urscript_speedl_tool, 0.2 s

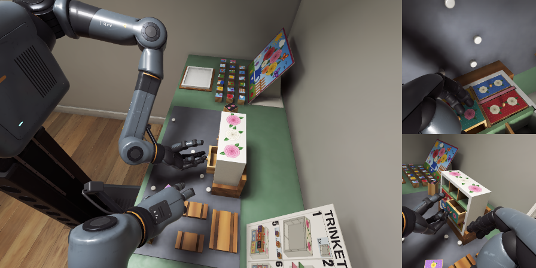R -85 479 183, -19 91 38, 89 0 45, 96, tips 17 -11 122, 29 103 124, 6 106 125, -13 40 67. L 8 549 382, 97 -13 23, -13 -99 0, 59, tips 17 -9 124, 27 -84 125, 6 -84 125, -13 -40 66. Base. Camera 719, 1 77 64, 100 -2 0

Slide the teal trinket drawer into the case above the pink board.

speedl(in_tool([0.000, 0.000, 0.000, 0.00, 0.00, 0.00]), a=5) # right
rq_move(0) # right
set_thumb([0.000, 0.000, 0.000]) # right
set_index([0.000, 0.000, 0.000]) # right
set_middle([0.000, 0.000, 0.000]) # right
set_ring([0.000, 0.000, 0.000]) # right
speedl(in_tool([-0.007, 0.021, 0.072, 0.00, 0.10, 0.01]), a=5) # left
rq_move(98) # left
set_thumb([0.000, 0.000, 0.000]) # left
set_index([0.000, 0.000, 0.000]) # left
set_middle([0.000, 0.000, 0.000]) # left
set_ring([0.000, 0.000, 0.000]) # left
set_base([0.000, 0.000, 0.00])
